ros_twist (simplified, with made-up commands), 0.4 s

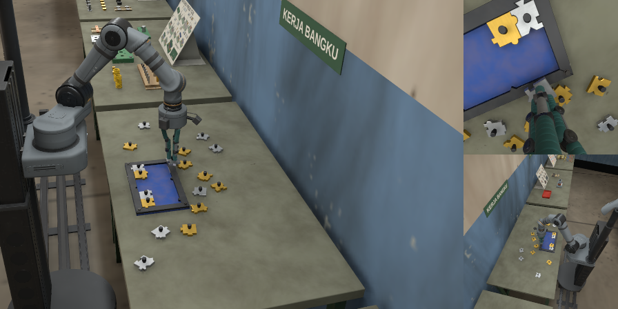R 459 11 67, 1 1 -100, -38 93 0, 12. Base. Camera 218 -1612 1074, 24 82 -52, 97 -24 6

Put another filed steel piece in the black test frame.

twist: {linear: {x: -0.086, y: 0.059, z: -0.020}, angular: {x: -0.02, y: 0.00, z: -0.33}}
gripper: {position: 0.000}
cmd_vel: {linear: {x: 0.000, y: 0.000}, angular: {z: 0.000}}
